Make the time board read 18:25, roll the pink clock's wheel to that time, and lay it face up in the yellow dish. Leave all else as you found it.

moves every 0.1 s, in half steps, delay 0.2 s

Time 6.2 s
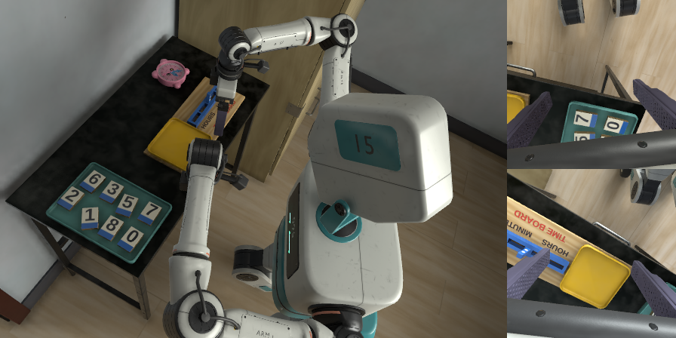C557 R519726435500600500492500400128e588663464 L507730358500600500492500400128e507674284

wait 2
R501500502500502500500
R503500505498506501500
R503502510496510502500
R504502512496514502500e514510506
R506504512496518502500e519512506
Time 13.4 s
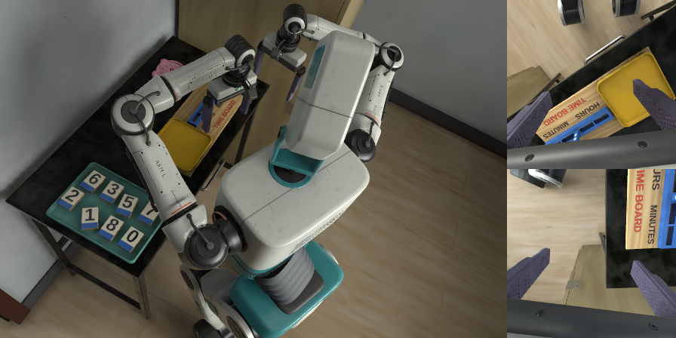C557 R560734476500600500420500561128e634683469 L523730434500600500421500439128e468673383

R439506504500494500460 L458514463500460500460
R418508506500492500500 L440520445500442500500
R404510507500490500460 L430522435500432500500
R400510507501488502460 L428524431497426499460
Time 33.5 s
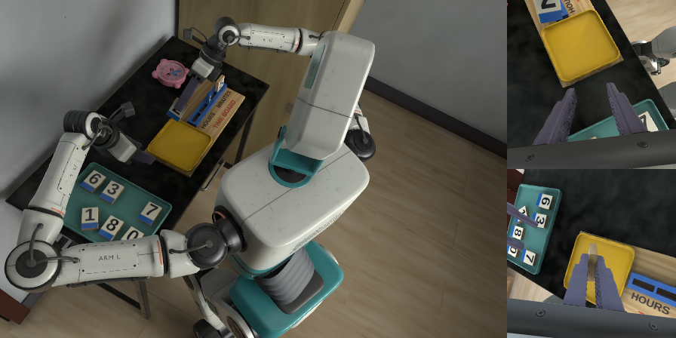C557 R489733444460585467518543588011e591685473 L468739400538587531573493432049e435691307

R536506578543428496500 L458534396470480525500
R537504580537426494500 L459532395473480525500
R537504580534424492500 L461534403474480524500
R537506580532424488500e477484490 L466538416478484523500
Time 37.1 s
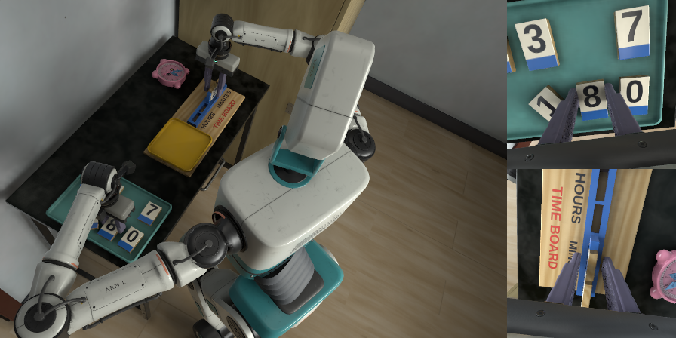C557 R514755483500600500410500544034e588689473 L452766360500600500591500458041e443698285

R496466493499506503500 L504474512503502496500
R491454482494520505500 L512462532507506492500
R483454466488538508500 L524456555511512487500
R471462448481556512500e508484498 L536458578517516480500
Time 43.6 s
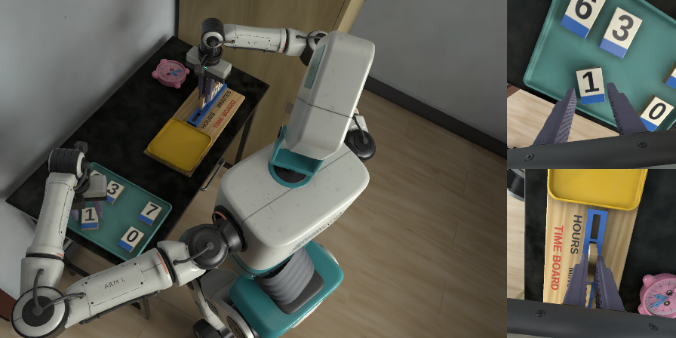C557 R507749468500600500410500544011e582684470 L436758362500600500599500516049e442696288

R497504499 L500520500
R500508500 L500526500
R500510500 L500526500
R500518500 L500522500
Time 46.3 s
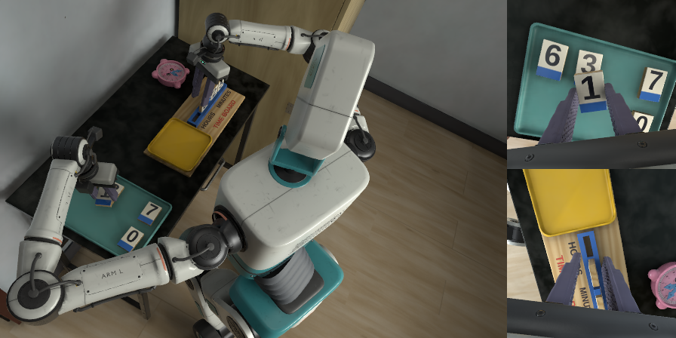C557 R502742460488599489437501577034e585683471 L447754379515598513598487487041e439693295

R472472449461574507500 L564462593537542485500
R472470449457572504500 L564462593540542486500
R472472449454570501500 L564462593540538486500
R472472449452568498500 L562462590541536488500e492506545
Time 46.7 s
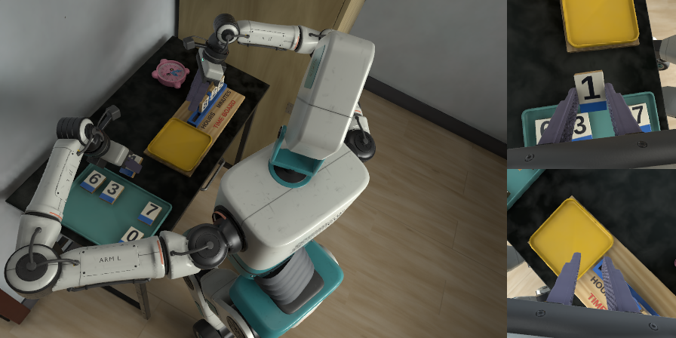C557 R496736448470592475488522597034e590683472 L462745400535590528585482451041e435690306

R472470449449564497500 L553468576538530491500e494506541
R473472451448560495500 L539474559530522493500e496510531
R472484454453550495500 L526484536520514494500e498510521
R467500458464538496500 L510494515508506498500e499502507
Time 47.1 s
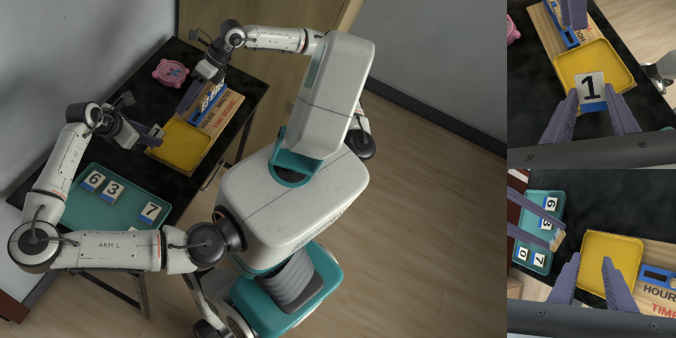C557 R489729437454581463535555576034e594684473 L475737419551576540567494426041e433691317

R466516466479522498500
R469528471490508498500
R476530481 L499502498500500500500
R486520489
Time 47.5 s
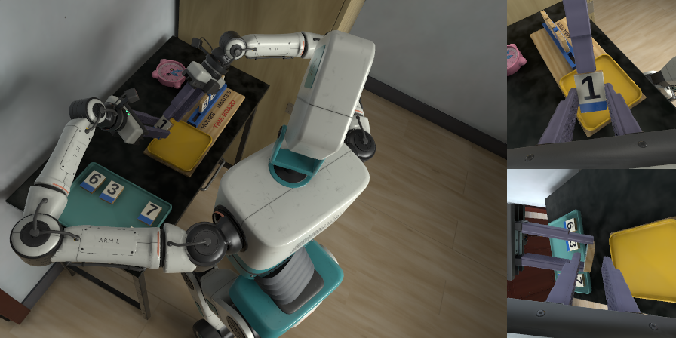C557 R483729427445571457555570545034e593685473 L478735424556571543562500421041e433692320

R494508497 L500500500
R497502499
hold
hold
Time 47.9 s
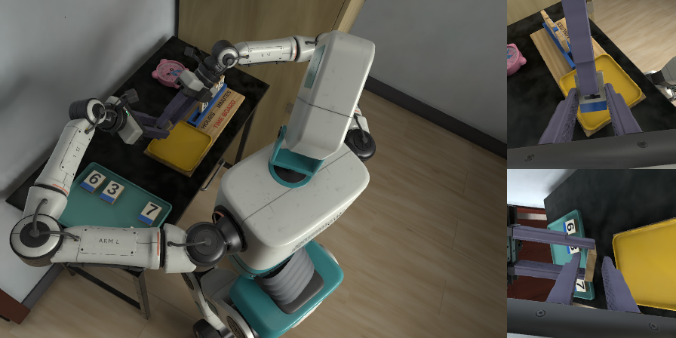C557 R479733424445571456556571544034e589687473 L478735424556571544562500421041e433692320

R502500499500500500466
hold
R500500500
hold
hold
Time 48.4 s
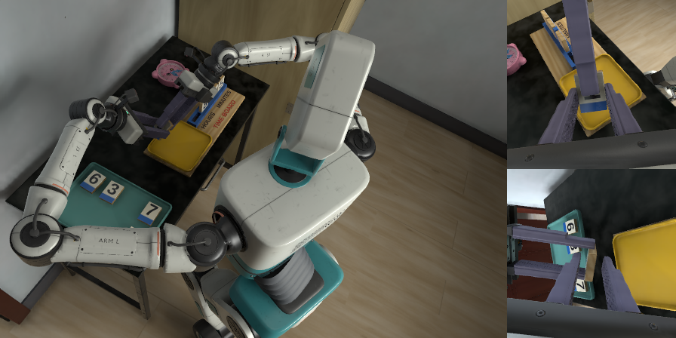C557 R479733424445571456556571544034e589687473 L478735424556571543562500421041e433692320

hold
hold
hold
L500498500500500500519
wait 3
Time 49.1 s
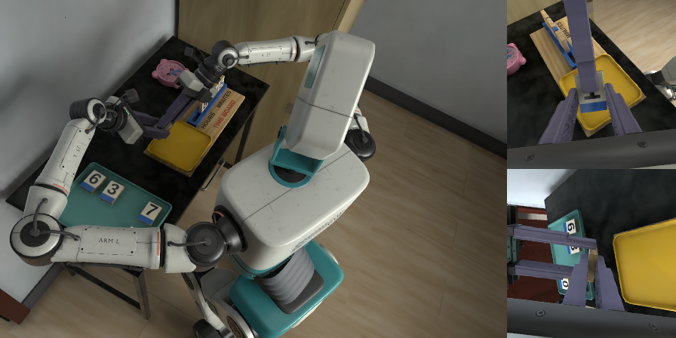C557 R479733424444570456555571544011e589687473 L478735424556571543562500421041e433692320

hold
hold
R501496502503500501500 L497498499
R505494506503498501500 L493494499
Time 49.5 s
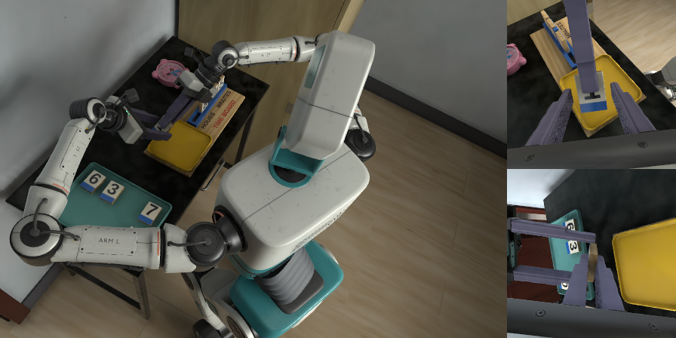C557 R479734424445571456556571544011e589687473 L478735424556571543562500421060e433692320

R512492514512486501500 L486490512500496500500
R516494528526472502500 L481490537500490500500
R518498536539458505500 L480494566498484501500
R519504542548446507500 L478500592499478503500
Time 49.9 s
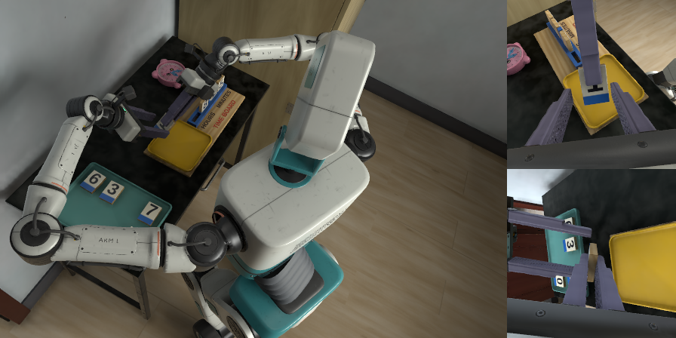C557 R481732427447574457551567553011e590686473 L476734426555571545563500423060e433692320

R519506546552438505500 L478504606499474503500
R520506544550434501500e474480489 L477504613501472502500e514484579
R519504528543428500500e470482486 L474504619503470501500e518484583
R518504531542424499500 L477506620504470500500e524490582
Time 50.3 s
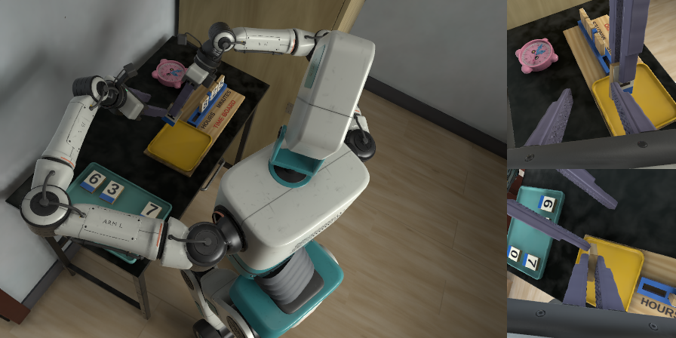C557 R485733439460587470521541589011e587684472 L471734445547573550574499433063e434690334

R520506548541426497500 L477508613504472500500
R520504548537426494500 L476506611504472500500
R519504546533426490500 L477506609504474500500
R519504546531424486500 L477504604504474500500
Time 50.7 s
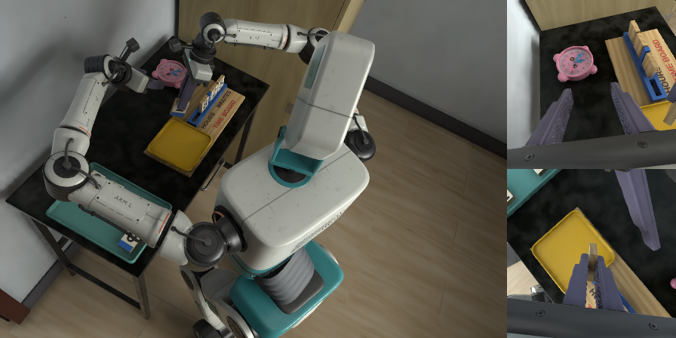C557 R489734447477595480466512593011e580680469 L466735472536571561587499450060e439688353

R522508543527426486500 L481504586506478499500
R524512537522434486500 L487504558504486500500
R526520525517450489500 L491502534502492499500
R531534507510468493500 L496500513502496499500
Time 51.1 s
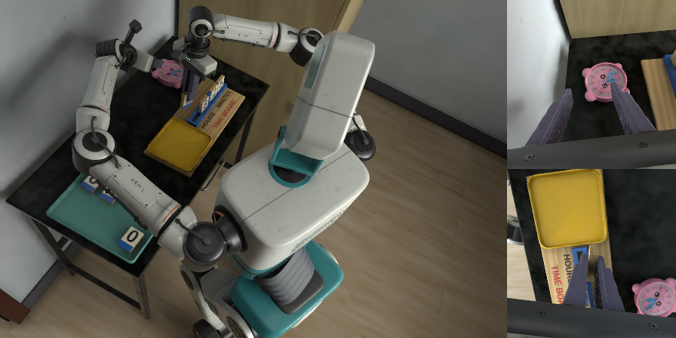C557 R494736457494600493421500562011e573679465 L462735492526569568594500465060e449689370

R529544496505484497500
R521544493502496499500
R514538493
R507526496
